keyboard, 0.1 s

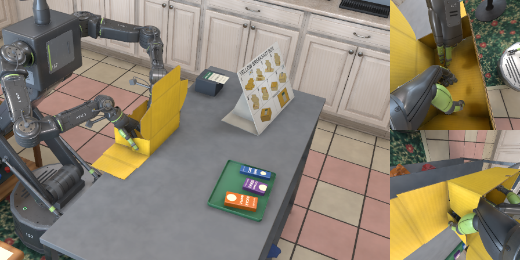R -142 1098 1398, 60 59 -55, 23 53 82, 0, tips 17 37 125, 21 55 120, 6 47 110, -20 128 111, -30 108 100. L -97 1097 1563, 1 93 37, 5 -37 93, 51, tips 15 -13 124, 21 -78 125, 4 -80 125, -12 -81 122, -28 -83 110. Base. Camera 1946, 5 58 81, 100 -8 0

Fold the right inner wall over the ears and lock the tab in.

R> r2 z5 thumb 0 -2 0 index 0 2 0 middle 1 2 1 L> z8
